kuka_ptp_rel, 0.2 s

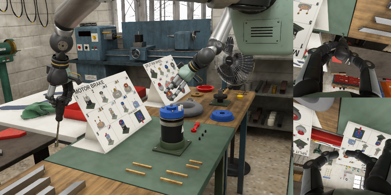R joints 90 59 -143 130 17 -64 -12, 504 -257 203, 76 -3 -65, -21 93 -29, 15, tips 0 -17 129, 23 103 129, 0 15 131, -23 102 130. L joints 99 33 -119 68 -53 7 44, 728 285 252, 31 -6 -95, -8 99 -8, 18, tips 0 18 145, 23 -18 147, 0 -18 146, -23 -78 145. Torso joints 906. Base. Camera -50 987 543, 47 -84 -28, -88 -48 -5

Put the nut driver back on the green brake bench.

R: PTP_REL {A1 0.55, A2 0.87, A3 0.80, A4 0.79, A5 -2.11, A6 -0.17, A7 0.89}
R: GRIP(14.4)
L: PTP_REL {A1 -3.05, A2 0.33, A3 0.52, A4 -1.54, A5 3.04, A6 -1.28, A7 7.75}
L: GRIP(4.1)
SET_torso({t1 -5.4})
